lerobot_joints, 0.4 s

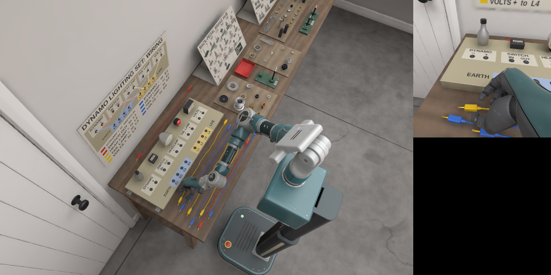R joints 51 25 -105 102 -7 -57 136, 443 113 19, 10 56 -82, 99 -15 1, 13, tips 15 27 125, 15 66 126, 7 43 74, -10 40 66, -22 39 59. Torso joints 879. Base. Camera 161 444 1482, 21 -41 -89, -87 -49 2
{"j1.pos": 51.5, "j2.pos": 24.7, "j3.pos": -105.5, "j4.pos": 102.3, "j5.pos": -7.3, "j6.pos": -56.9, "j7.pos": 136.2, "grip.pos": 13, "thumb_x.pos": 14.6, "thumb_y.pos": 27.2, "thumb_z.pos": 124.5, "index_x.pos": 15.4, "index_y.pos": 66.2, "index_z.pos": 125.5, "middle_x.pos": 6.5, "middle_y.pos": 43.2, "middle_z.pos": 73.8, "ring_x.pos": -9.9, "ring_y.pos": 40.2, "ring_z.pos": 66.3, "little_x.pos": -21.6, "little_y.pos": 38.9, "little_z.pos": 59.2, "t1.pos": 879.3, "forward.pos": 0.0, "left.pos": 0.0, "turn_left.pos": 0.0}

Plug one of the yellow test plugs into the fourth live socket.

{"j1.pos": 55.0, "j2.pos": 24.0, "j3.pos": -107.6, "j4.pos": 99.4, "j5.pos": -3.5, "j6.pos": -48.7, "j7.pos": 130.1, "grip.pos": 12, "thumb_x.pos": 14.6, "thumb_y.pos": 27.3, "thumb_z.pos": 124.5, "index_x.pos": 15.3, "index_y.pos": 66.2, "index_z.pos": 125.5, "middle_x.pos": 6.5, "middle_y.pos": 43.3, "middle_z.pos": 73.7, "ring_x.pos": -10.0, "ring_y.pos": 40.4, "ring_z.pos": 65.7, "little_x.pos": -21.3, "little_y.pos": 38.6, "little_z.pos": 59.0, "t1.pos": 879.4, "forward.pos": -0.1, "left.pos": -0.1, "turn_left.pos": 0.0}
